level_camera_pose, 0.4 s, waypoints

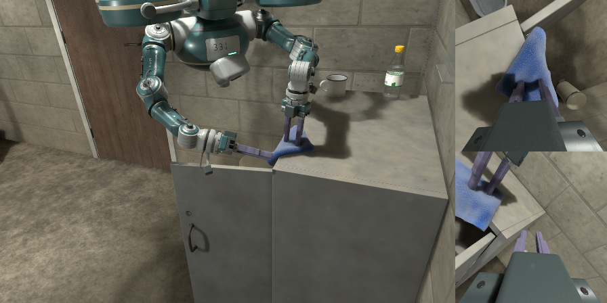R 80 473 804, 95 27 -12, 7 -59 -80, 19. L 176 508 957, -7 100 5, -77 -8 63, 30. Camera 1435, -3 49 87, 100 7 0
R520618451595527488507441420019 L544627489493600505423492563030

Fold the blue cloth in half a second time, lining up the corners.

L543628490493600506422491563030
